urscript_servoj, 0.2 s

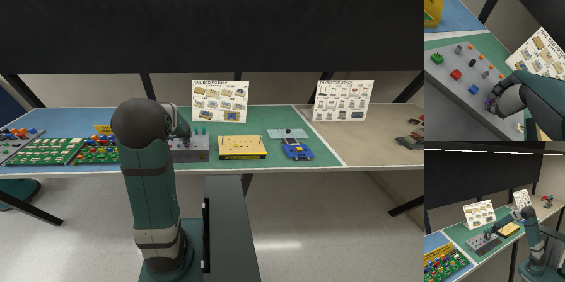R joints 90 16 120 7 0, 71 -516 56, 0 0 -100, -1 -100 0, 9, tips 15 36 124, 21 59 125, 4 60 125. Torso joints 609. Base. Head -92 43. Camera -62 90 648, -2 -73 -68, -100 3 0
servoj([1.5794, 0.2718, 2.0937, 0.1300, 0.0006])
rq_move(232)
set_thumb([0.015, 0.036, 0.124])
set_index([0.021, 0.059, 0.125])
set_middle([0.004, 0.060, 0.125])
set_torso([0.609])
set_base([0.000, 0.000, 0.0000])
set_head([-1.5995, 0.7520])

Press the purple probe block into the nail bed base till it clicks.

servoj([1.5791, 0.2578, 2.0890, 0.1483, 0.0008])
rq_move(255)
set_thumb([0.017, 0.056, 0.116])
set_index([0.020, 0.045, 0.120])
set_middle([0.004, 0.053, 0.123])
set_base([0.000, 0.000, -0.0005])
